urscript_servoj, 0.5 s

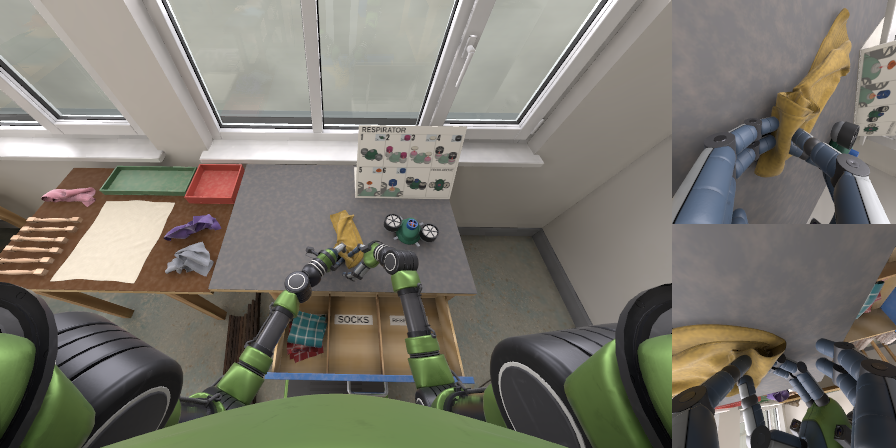R joints -7 -13 107 24 -52 -154, 447 -50 789, 0 65 -76, -98 15 13, 70, tips 0 -44 145, 12 43 147, -12 42 147. L joints -24 -16 98 97 -16 81, 488 -19 787, 54 -44 -71, 55 -45 70, 14, tips 0 16 146, 12 -14 147, -12 -16 148. Torso joints 609. Base. Head 0 57. Camera 101 0 1601, 54 0 -84, 0 -100 0
servoj([-0.1240, -0.2192, 1.8759, 0.4153, -0.9123, -2.6887]) # right
rq_move(114) # right
set_thumb([0.000, -0.044, 0.145]) # right
set_index([0.012, 0.043, 0.147]) # right
set_middle([-0.012, 0.042, 0.147]) # right
servoj([-0.4134, -0.2718, 1.7111, 1.6862, -0.2750, 1.4200]) # left
rq_move(227) # left
set_thumb([0.000, 0.016, 0.146]) # left
set_index([0.012, -0.014, 0.147]) # left
set_middle([-0.012, -0.016, 0.148]) # left
set_torso([0.609])
set_base([0.000, 0.000, 0.0000])
set_head([0.0017, 0.9992])

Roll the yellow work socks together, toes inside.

servoj([-0.1244, -0.2176, 1.8734, 0.4165, -0.9145, -2.6888]) # right
set_middle([-0.012, 0.043, 0.147]) # right
servoj([-0.4094, -0.2798, 1.6959, 1.8558, -0.2900, 1.2494]) # left
rq_move(255) # left
set_thumb([0.000, 0.013, 0.145]) # left
set_index([0.012, -0.003, 0.147]) # left
set_middle([-0.012, -0.011, 0.147]) # left
